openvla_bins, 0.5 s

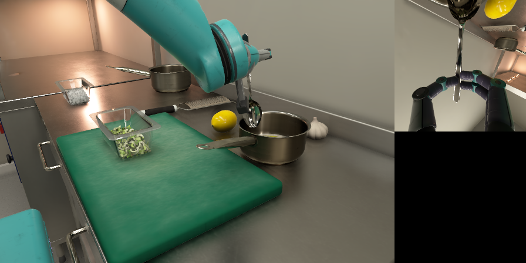R 95 -139 566, 32 -20 92, -92 17 36, 1, tips 0 -10 108, 10 6 109, -10 5 109. Camera 1208, -3 -91 -40

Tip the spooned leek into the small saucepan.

122 128 130 98 48 91 0 128 128 128 128 128 128 128 128 128
